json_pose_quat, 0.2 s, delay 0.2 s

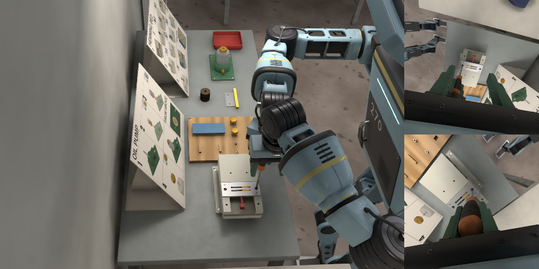R 425 23 221, 0 0 -100, -86 50 -1, 29. L 452 164 346, 0 -9 -100, 100 0 0, 60. Base. Camera 667 791 1193, -5 -66 -75, -100 5 3
{"right": {"position": [0.425, 0.023, 0.221], "rotation": [0.001, -0.498, 0.867, -0.003], "gripper": 0.029}, "left": {"position": [0.452, 0.164, 0.346], "rotation": [0.033, 0.705, 0.708, -0.034], "gripper": 0.060}, "base": [0.000, 0.000, 0.000]}

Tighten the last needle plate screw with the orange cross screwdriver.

{"right": {"position": [0.423, 0.024, 0.218], "rotation": [0.001, -0.231, 0.973, -0.003], "gripper": 0.000}, "left": {"position": [0.453, 0.164, 0.346]}}
